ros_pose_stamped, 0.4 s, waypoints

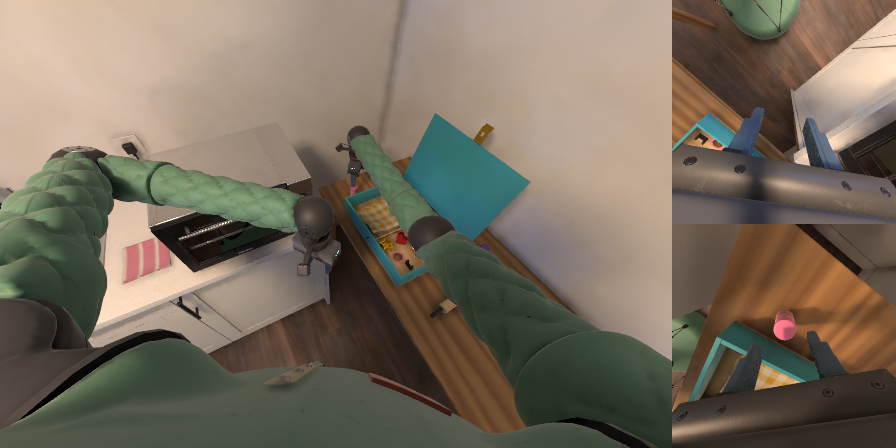R 956 82 111, 0 0 -100, 99 -14 0, 57. L 441 121 263, 0 0 -100, 30 95 0, 50. Base. Camera 140 18 871, 59 11 -80, 18 -98 0
right_pose: {position: {x: 0.9557, y: 0.0821, z: 0.1109}, orientation: {x: -0.754, y: -0.657, z: 0.001, w: 0.002}}
right_gripper: {position: 0.0566}
left_pose: {position: {x: 0.4414, y: 0.1210, z: 0.2633}, orientation: {x: 0.150, y: 0.989, z: -0.001, w: 0.000}}
left_gripper: {position: 0.0500}
base: {forward: 0.0000, left: 0.0000, turn_left: 0.000}

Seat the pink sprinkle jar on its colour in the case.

right_pose: {position: {x: 0.9571, y: 0.0830, z: 0.0506}, orientation: {x: -0.754, y: -0.657, z: 0.001, w: 0.001}}
left_pose: {position: {x: 0.4415, y: 0.1220, z: 0.2630}, orientation: {x: 0.150, y: 0.989, z: -0.002, w: 0.000}}
base: {forward: 0.0001, left: 0.0000, turn_left: 0.000}
